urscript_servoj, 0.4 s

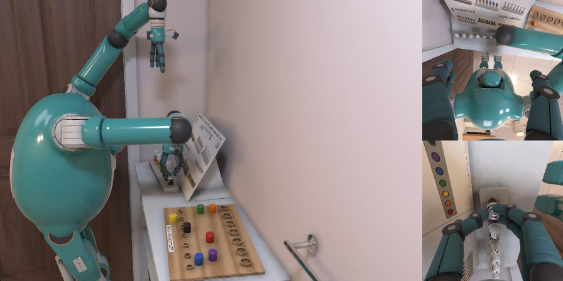R joints 92 42 -80 107 -85 82 83, 378 -45 85, -7 0 -100, -100 -1 7, 8, tips 0 -14 145, 12 8 143, -12 14 147. L joints 148 37 -84 62 -42 114 -24, 340 -4 528, 0 0 -100, 0 -100 0, 126, tips 0 75 145, 12 -74 147, -12 -74 147. Torso joints 486. Base. Camera 29 -1487 723, 32 89 -32, 94 -33 3
servoj([1.6128, 0.7313, -1.3997, 1.8622, -1.4907, 1.4332, 1.4430]) # right
rq_move(239) # right
set_thumb([0.000, -0.014, 0.145]) # right
set_index([0.012, 0.008, 0.143]) # right
set_middle([-0.012, 0.014, 0.147]) # right
servoj([2.5775, 0.6391, -1.4679, 1.0760, -0.7315, 1.9853, -0.4184]) # left
rq_move(0) # left
set_thumb([0.000, 0.075, 0.145]) # left
set_index([0.012, -0.074, 0.147]) # left
set_middle([-0.012, -0.074, 0.147]) # left
set_torso([0.486])
set_base([0.000, 0.000, 0.0000])

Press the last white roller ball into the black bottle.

servoj([1.6148, 0.7339, -1.3968, 1.8665, -1.4897, 1.4342, 1.4450]) # right
rq_move(208) # right
set_thumb([0.000, -0.022, 0.145]) # right
set_index([0.012, 0.019, 0.145]) # right
set_middle([-0.012, 0.022, 0.147]) # right
set_base([0.000, 0.000, 0.0001])
